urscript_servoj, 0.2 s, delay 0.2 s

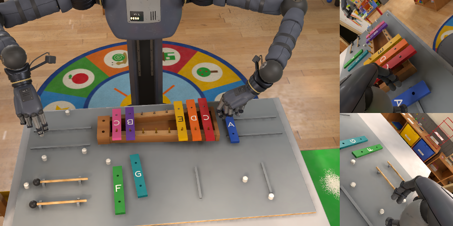R joints 63 73 -58 107 77 -62 13, 544 -341 144, 0 0 -100, 94 34 0, 35, tips 15 22 124, 24 72 125, 7 71 125, -10 41 66, -21 39 59. L joints 83 71 -96 101 121 -62 -71, 453 289 61, 0 0 -100, -2 100 0, 35, tips 15 -22 125, 23 -71 126, 6 -72 126, -10 -40 66, -21 -39 60. Torso joints 633. Camera 1476 -10 1104, -70 6 -71, 7 100 1
servoj([1.1067, 1.2661, -1.0118, 1.8603, 1.3406, -1.0805, 0.2221]) # right
rq_move(163) # right
set_thumb([0.015, 0.022, 0.124]) # right
set_index([0.024, 0.072, 0.125]) # right
set_middle([0.007, 0.071, 0.125]) # right
set_ring([-0.010, 0.041, 0.066]) # right
set_little([-0.021, 0.039, 0.059]) # right
servoj([1.4486, 1.2438, -1.6715, 1.7663, 2.1101, -1.0759, -1.2380]) # left
rq_move(162) # left
set_thumb([0.015, -0.022, 0.125]) # left
set_index([0.023, -0.071, 0.126]) # left
set_middle([0.006, -0.072, 0.126]) # left
set_ring([-0.010, -0.040, 0.066]) # left
set_little([-0.021, -0.039, 0.060]) # left
set_torso([0.633])

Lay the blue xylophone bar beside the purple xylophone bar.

servoj([1.1022, 1.2660, -1.0131, 1.8490, 1.3389, -1.0769, 0.2094]) # right
rq_move(162) # right
set_little([-0.022, 0.039, 0.058]) # right
servoj([1.4347, 1.2364, -1.6734, 1.7565, 2.1091, -1.0672, -1.2508]) # left
set_thumb([0.015, -0.021, 0.125]) # left
